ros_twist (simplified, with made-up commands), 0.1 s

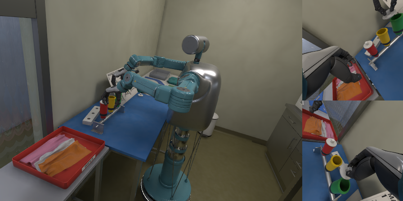R 528 151 256, 3 3 -100, 79 61 4, 7, tips 15 31 124, 21 55 126, 4 51 124. L 421 417 257, 7 -1 -100, -99 8 -7, 40, tips 15 -19 124, 21 -74 126, 4 -74 126. Base. Camera 3 1214 724, 22 -88 -41, -93 -31 17

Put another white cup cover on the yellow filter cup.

right_twist: {linear: {x: 0.001, y: 0.121, z: -0.017}, angular: {x: 0.02, y: -0.02, z: 0.14}}
right_gripper: {position: 0.000}
right_thumb: {thumb_x: 0.000, thumb_y: 0.000, thumb_z: 0.000}
right_index: {index_x: 0.000, index_y: 0.000, index_z: 0.000}
right_middle: {middle_x: 0.000, middle_y: 0.000, middle_z: 0.000}
left_twist: {linear: {x: 0.000, y: 0.000, z: 0.000}, angular: {x: 0.00, y: 0.00, z: 0.00}}
left_gripper: {position: 0.040}
left_thumb: {thumb_x: 0.000, thumb_y: 0.000, thumb_z: 0.000}
left_index: {index_x: 0.000, index_y: 0.000, index_z: 0.000}
left_middle: {middle_x: 0.000, middle_y: 0.000, middle_z: 0.000}
cmd_vel: {linear: {x: 0.000, y: 0.000}, angular: {z: 0.00}}
